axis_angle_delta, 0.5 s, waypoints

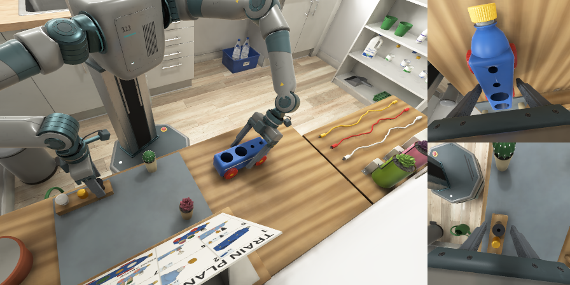R 367 -450 846, 0 1 -100, 92 -40 0, 68. L 669 -30 837, -22 -51 -83, 92 -40 0, 99. Base. Camera 844 -518 1506, -34 54 -77, 79 60 7

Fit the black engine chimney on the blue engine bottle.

right position: 0.0 0.0 -0.2
base: 0.0 0.0 0.0
